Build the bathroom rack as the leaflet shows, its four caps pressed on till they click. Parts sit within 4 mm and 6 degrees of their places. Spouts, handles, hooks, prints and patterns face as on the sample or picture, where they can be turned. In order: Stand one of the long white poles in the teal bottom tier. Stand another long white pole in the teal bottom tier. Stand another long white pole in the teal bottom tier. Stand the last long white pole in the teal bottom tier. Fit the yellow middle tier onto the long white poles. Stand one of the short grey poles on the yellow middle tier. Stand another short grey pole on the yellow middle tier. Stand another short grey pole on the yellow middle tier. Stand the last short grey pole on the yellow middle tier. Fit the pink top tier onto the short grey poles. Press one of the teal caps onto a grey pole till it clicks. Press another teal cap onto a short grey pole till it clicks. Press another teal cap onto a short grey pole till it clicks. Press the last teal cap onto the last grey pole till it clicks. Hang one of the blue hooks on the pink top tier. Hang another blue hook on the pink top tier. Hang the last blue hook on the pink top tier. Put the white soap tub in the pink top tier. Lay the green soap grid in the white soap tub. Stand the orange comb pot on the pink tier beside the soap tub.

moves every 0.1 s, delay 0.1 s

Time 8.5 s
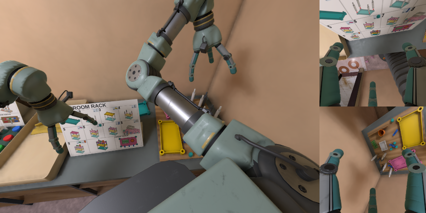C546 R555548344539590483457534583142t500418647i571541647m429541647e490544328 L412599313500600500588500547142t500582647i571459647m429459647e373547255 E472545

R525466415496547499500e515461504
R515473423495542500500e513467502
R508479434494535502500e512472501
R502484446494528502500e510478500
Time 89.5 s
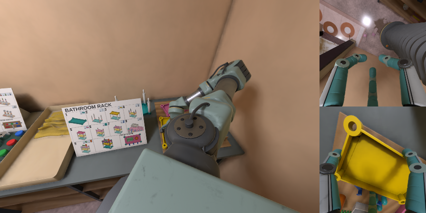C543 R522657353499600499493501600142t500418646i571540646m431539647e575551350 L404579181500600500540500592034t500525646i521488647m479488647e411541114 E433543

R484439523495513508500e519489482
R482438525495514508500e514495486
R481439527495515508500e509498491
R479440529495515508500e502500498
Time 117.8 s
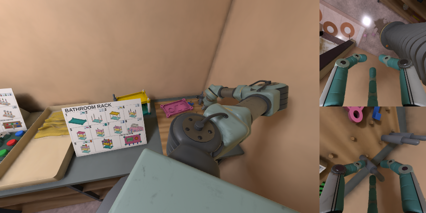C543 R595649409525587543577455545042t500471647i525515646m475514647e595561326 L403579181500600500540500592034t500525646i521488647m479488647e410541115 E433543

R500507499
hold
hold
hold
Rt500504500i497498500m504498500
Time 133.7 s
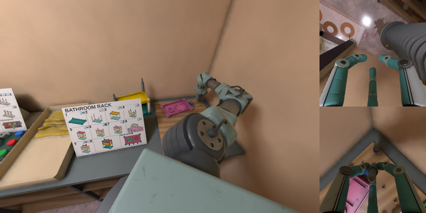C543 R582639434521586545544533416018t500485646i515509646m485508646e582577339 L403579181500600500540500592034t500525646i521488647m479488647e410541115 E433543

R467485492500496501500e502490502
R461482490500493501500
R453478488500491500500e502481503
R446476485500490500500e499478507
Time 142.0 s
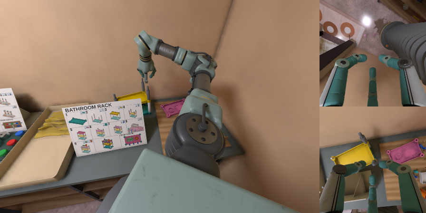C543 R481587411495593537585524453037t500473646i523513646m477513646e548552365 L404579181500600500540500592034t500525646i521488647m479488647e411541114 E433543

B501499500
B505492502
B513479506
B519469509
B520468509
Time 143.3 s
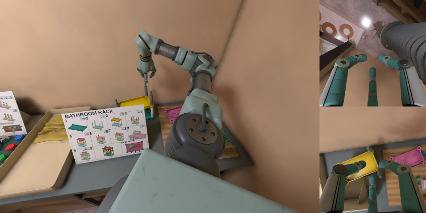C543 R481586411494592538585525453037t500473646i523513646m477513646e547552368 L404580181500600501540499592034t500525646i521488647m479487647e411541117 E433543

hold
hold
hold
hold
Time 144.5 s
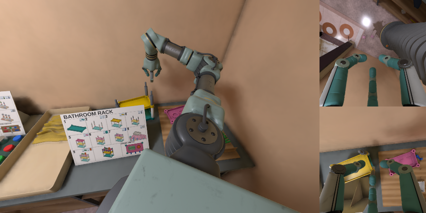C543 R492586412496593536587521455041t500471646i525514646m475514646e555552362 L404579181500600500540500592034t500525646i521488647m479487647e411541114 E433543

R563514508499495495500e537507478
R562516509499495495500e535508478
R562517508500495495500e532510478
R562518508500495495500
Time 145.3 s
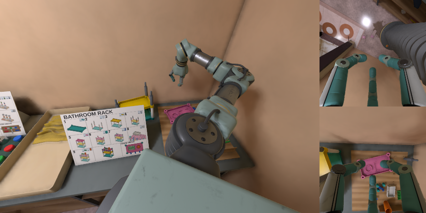C543 R536599419503594534594509466041t500471646i525515646m475514646e579557346 L404580181500600500540500592034t500525646i521488647m479487647e411541114 E433543

R561518508500495495500
R561519508499495495500
R562519508499495495500e511505488
R562519507499495495500e509508489
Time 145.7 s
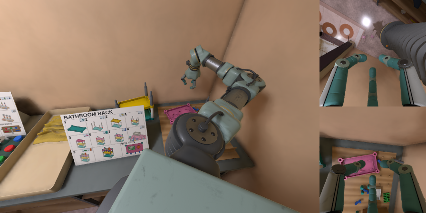C543 R558606422507594533596502472041t500471646i525515646m475514646e585560340 L403580181500600500540500592034t500525646i521488647m479487647e410541114 E433543

R562521507500496495500e507510491
R560521507500495495500e504509494
R559522508500495494500e500509499
R554522507500495495500
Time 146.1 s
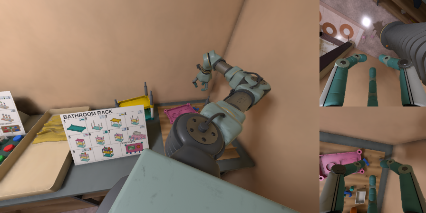C543 R580613425511594532597496478041t500471646i525515646m475514646e588562337 L403579181500600500540500592034t500525646i521488647m479487647e410541115 E433543

R548523506500496495500
R537522504500497496500
R526521503500498497500
R514518501
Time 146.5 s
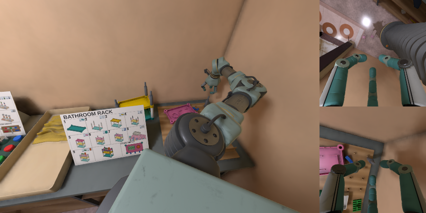C543 R597622427515593532598490484041t500471646i525515646m475514646e586565338 L403579181500600500540500592034t500525646i521488647m479487647e410541115 E433543

R506515499
R502509498
R501504498500500500500
hold
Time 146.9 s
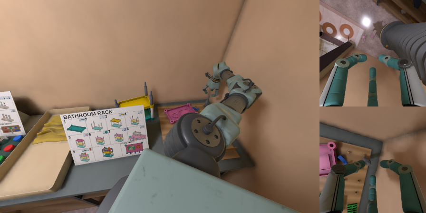C543 R601629427515593532598489484041t500471646i525515646m475514646e585568338 L403579181500600500540500592034t500525646i521488647m479487647e410541114 E433543

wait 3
R500498499
hold
R500498499
R500499499
hold
hold
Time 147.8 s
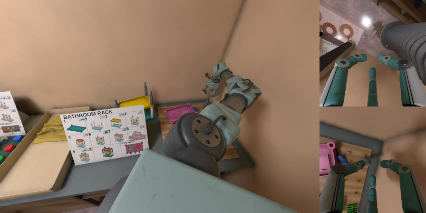C543 R601629428515593532598489485041t500471646i525515646m475514646e585568339 L403579181500600500540500592034t500525646i521488647m479487647e410541115 E433543

R500498499
R500499499
R501503499
R502510499
R502520499e495515501
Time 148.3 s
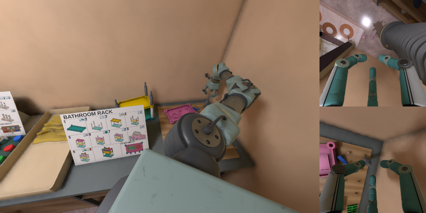C543 R601630428516593532598489484041t500471646i525515646m475514646e585568339 L403579181500600500540500592034t500525646i521488647m479487647e410541115 E433543

R501528498e493521503
R500533498
R500534499
R500531499
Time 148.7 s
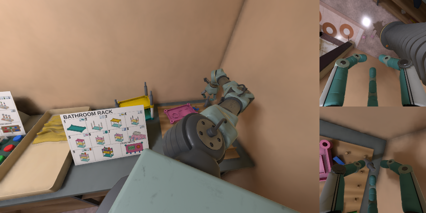C543 R601640428515593532598489485041t500471646i525515646m475514646e582574340 L403579181500600500540500592034t500525646i521488647m479487647e410541115 E433543

R500526499
R501518498
R501513498
hold
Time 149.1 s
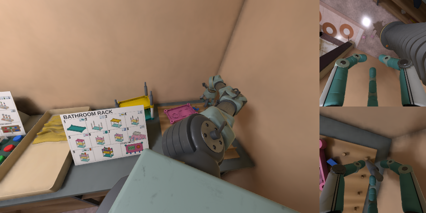C543 R601650428516593532598489485041t500471646i525515646m475514646e579580341 L403579181500600500540500592034t500525646i521488647m479487647e410541114 E433543

R500502499
hold
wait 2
Rt500504500i497498500m504498500
hold
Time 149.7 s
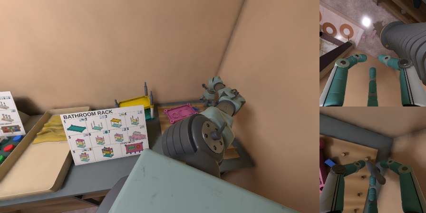C543 R601651428516593532598489485041t500471646i525515646m475514646e578581341 L403579181500600500540500592034t500525646i521488647m479487647e410541115 E433543

Rt500504500i497498500
Rt500504500i497498500m504498500
Rt500504500i497498500
Rt500504500i497498500m504498500
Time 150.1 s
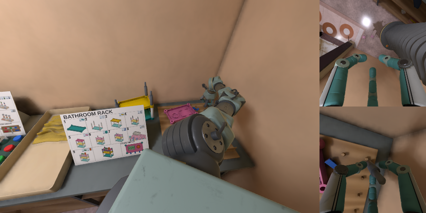C543 R601651428515593532598489485031t500477646i521512646m480512646e578581341 L403579181500600500540500592034t500525646i521488647m479487647e410541115 E433543

Rt500504500i497498500m504498500
Rt500504500i497498500m504498500
Rt500504500i496498500m504498500
Rt500504500m504498500
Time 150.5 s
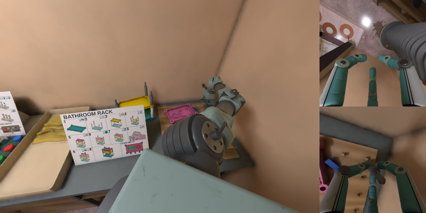C543 R601651428516593532598489485022t500482646i518510646m484509646e578581341 L403579181500600500540500592034t500525646i521488647m479487647e410541115 E433543

Rt500502500i500501500m499500500
Rt500504498i494497497m506496497
Rt500508495i488493493m512493493
Rt500512494i484490491m517490490
R501495499m516491491
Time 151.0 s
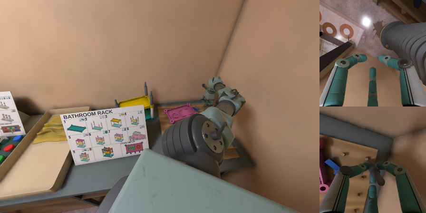C543 R601651428516593532598489485019t500484646i516509646m485509646e578581341 L403579181500600500540500592034t500525646i521488647m479487647e410541115 E433543

R501488499i486492493
R499476498500499499500
R497464498500497500500
R492453497500496500500e516478491
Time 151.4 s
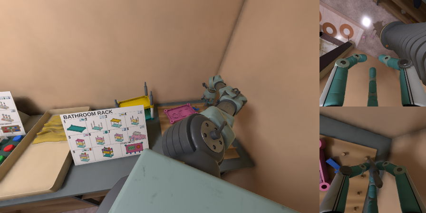C543 R601648428516593532598489485017t500484646i515509645m486508646e580579341 L403579181500600500540500592034t500525646i521488647m479487647e410541114 E433543

R486444496500495500500
R476442495500495500500
R466444493500494500500
R457451492500494500500e509475495
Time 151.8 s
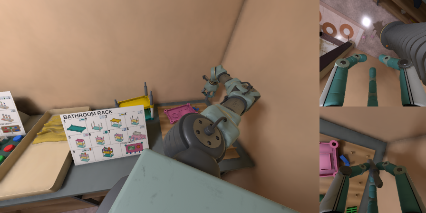C543 R596630427514593533599488490017t500484646i515509645m486508646e586569337 L403579181500600500540500592034t500525646i521488647m479487647e410541115 E433543

R450457491500494500500e505481497
R445464490500494500500e501485501
R441470490500494500500e497487505
R439476490500494500500
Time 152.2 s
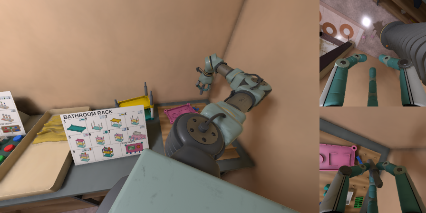C543 R579615425512593534599488498017t500484646i515509645m486508646e588562336 L403579181500600500540500592034t500525646i521488647m479487647e410541115 E433543

R438481489500494501500
R437485489499494501500
R436487489499494501500e483494519
R436489489499494500500e480495521
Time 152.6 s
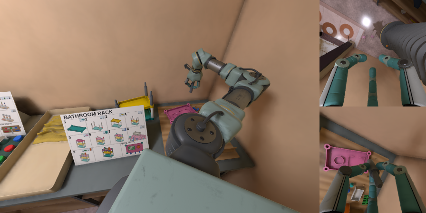C543 R557608422509593535599488505017t500484646i515509645m486508646e586558339 L403580181500600500540500592034t500525646i521488647m479487647e410541115 E433543

R435490489500494500500e477499522
R436491489500494500500
R435491489500494501500
R436492488500494501500i487493494m515491491
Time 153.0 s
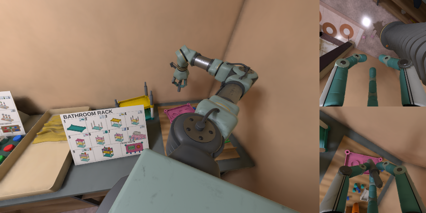C543 R534604418507593535599488512017t500484646i515509645m486508646e578556347 L403579181500600500540500592034t500525646i521488647m479487647e410541115 E433543

R435491488500494500500
R436491488500494500500
R435491489500495500500
R436491489500495501500
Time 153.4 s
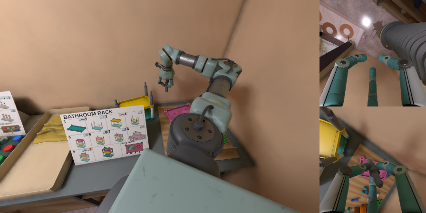C543 R510602415504594535597488519017t500484646i515509645m486508646e567553356 L404579181500600500540500592034t500525646i521488647m479487647e411541115 E433543

R435491489500494501500
R436491489500494500500
R436491489500494500500
R436491489500494500500
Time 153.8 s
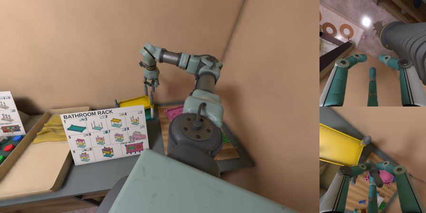C543 R487599412501594535596489526017t500484646i515509645m486508646e551553364 L404579181500600500540500592034t500525646i521488647m479487647e411541114 E433543

R435492488500494501500e444496513 Le499501501
R435493488500494500500
R435494489500494500500
R436497489500494500500
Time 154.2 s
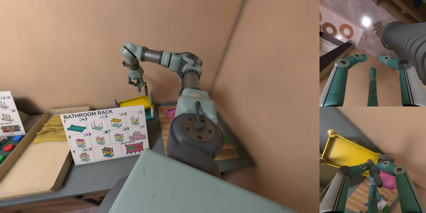C543 R464597408499594535594489533017t500484646i515509645m486508646e532552369 L404579181500600500540500592034t500525646i521488647m479487647e411541114 E433543

R436500489500494501500
R438505489501494501500
R442510490501494501500
R452517491501495500500
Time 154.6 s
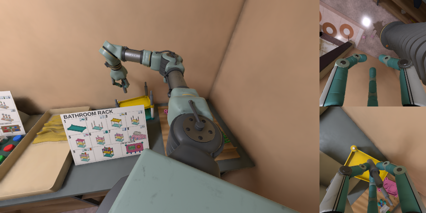C543 R440597405496594534591489540017t500484646i515509645m486508646e511551370 L404579181500600500540500592034t500525646i521488647m479487647e411541114 E433543

R466523493500496500500
R481525496
R493521499
R499514499500499501500
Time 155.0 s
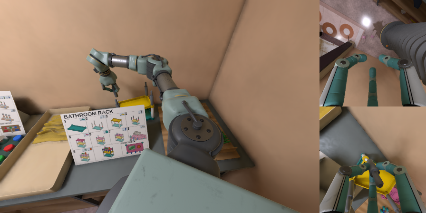C543 R426605403495594534589488544017t500484646i515509645m486508646e499554368 L404579181500600500540500592034t500525646i521488647m479487647e412541114 E433543

R502508499
R502504499
hold
R501500499
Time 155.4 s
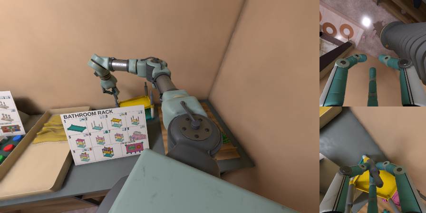C543 R425609403494594534589489545017t500484646i515509645m486508646e498556368 L404579181500600500540500592034t500525646i521488647m479487647e411541114 E433543

hold
hold
hold
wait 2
R502499500
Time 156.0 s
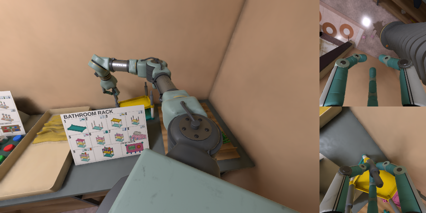C543 R426610403494594534589489545017t500484646i515509645m486508646e498556368 L404579181500600500540500592034t500525646i521488647m479487647e411541114 E433543

hold
hold
hold
R501499499498500500500t500514493i484492492m518489489
R501501500495500499500t500520488i476487485m525484481
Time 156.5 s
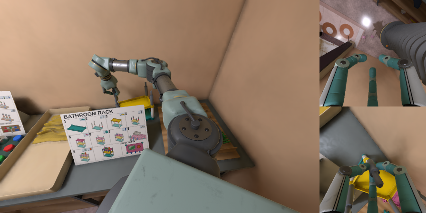C543 R426610403494594534589489545017t500484646i515509645m486508646e499557368 L404579181500600500540500592034t500525646i521488647m479487647e411541114 E433543

R501502500493500499500t500521487i475486484m526484480
R501503500493500499500m527484480
R502505500
R502508500
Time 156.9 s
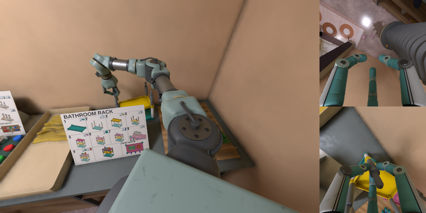C543 R426611403495596527589492546016t500485645i515509645m486508645e497557368 L404579181500600500540500592034t500525646i521488647m479487647e411541114 E433543

R502510500
R502511500
R503512501
R503515501
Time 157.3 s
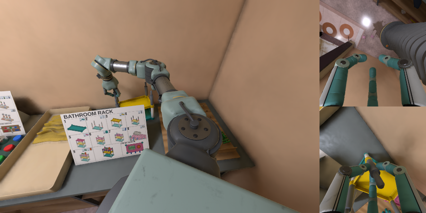C543 R426614404495596526589492546016t500486645i515509645m486508645e497558368 L404579181500600500540500592034t500525646i521488647m479487647e411541115 E433543

R503517502
R503518503
R503516503t500519490m526483481
Ri474485482m525484482
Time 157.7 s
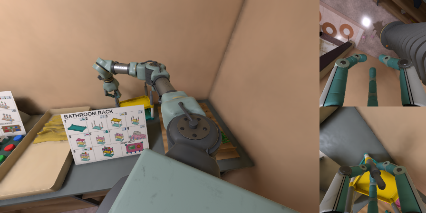C543 R426617405494596527589492546016t500486644i515509645m487509645e497560369 L404579181500600500540500592034t500525646i521488647m479487647e411541116 E433543

hold
hold
R501513502
R499513501
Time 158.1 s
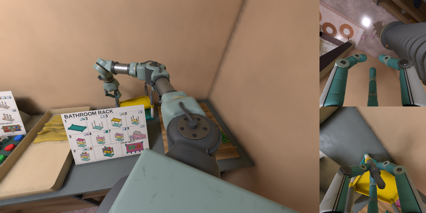C543 R426617405494596527589493546016t500486644i515509645m487509645e497560369 L404579182500600500540500592034t500525646i521488647m479487647e411541116 E433543

R499513501
hold
hold
R501509501t500514493i479488488m519487488
R501505501t500505498i492496497m507495497
